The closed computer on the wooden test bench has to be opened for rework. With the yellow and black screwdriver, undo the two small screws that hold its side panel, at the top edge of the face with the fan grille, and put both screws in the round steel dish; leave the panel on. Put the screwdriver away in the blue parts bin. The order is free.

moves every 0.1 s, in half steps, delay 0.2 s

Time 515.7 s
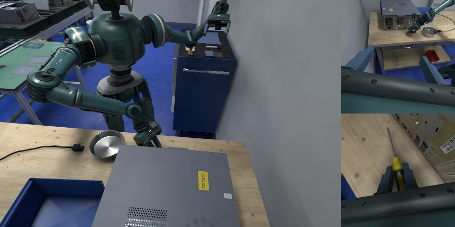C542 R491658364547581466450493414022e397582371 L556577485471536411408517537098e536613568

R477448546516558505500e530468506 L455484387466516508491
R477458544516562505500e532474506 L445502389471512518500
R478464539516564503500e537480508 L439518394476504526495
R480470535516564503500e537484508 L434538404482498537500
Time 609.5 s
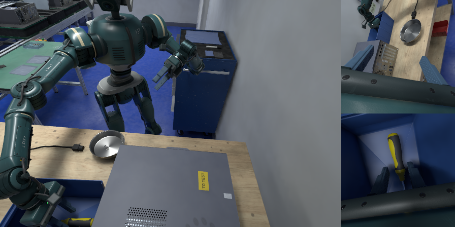C542 R423657297537593491499491400040e378593372 L483606409437551442502576565100e539626494

R500402502502500498512
R500402502
R498402504500500500526
R495410522
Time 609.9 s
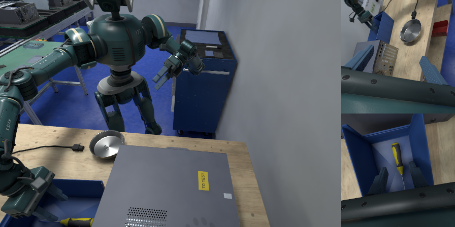C542 R423635297537592491499491400052e375583373 L483606409437551442502576565100e539626494

R491422545500498500530
R488442563
R486464571502500500521
R490480561
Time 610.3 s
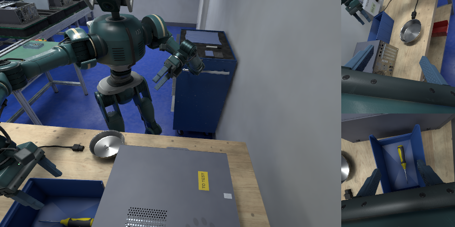C542 R421618306537592491499491400088e364577377 L483606409436551442502576565100e539626494

R493488543
R497494522
hold
hold
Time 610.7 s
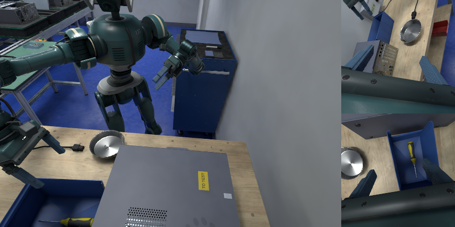C542 R419614316537592491499491400100e355578381 L483606409436551442502576565100e539626494

hold
R500500500
hold
hold
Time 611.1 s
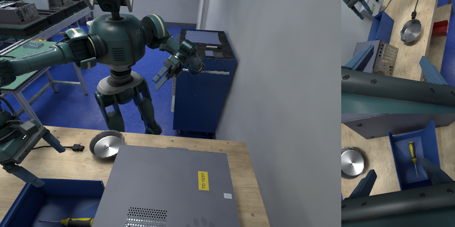C542 R419614316537592492499492400100e355578381 L483606409437551442502576565100e539626494

hold
hold
hold
hold
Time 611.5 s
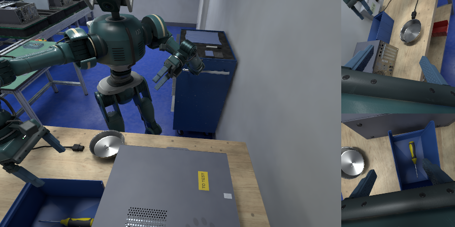C542 R419614316537592492499492400100e355578381 L483606409437551442502576565100e539626494

hold
hold
hold
hold
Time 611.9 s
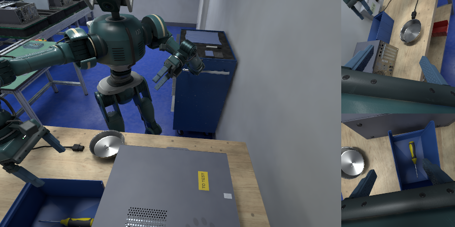C542 R419614316537592492499492400100e355578381 L483606409437551442502576565100e539626494

done
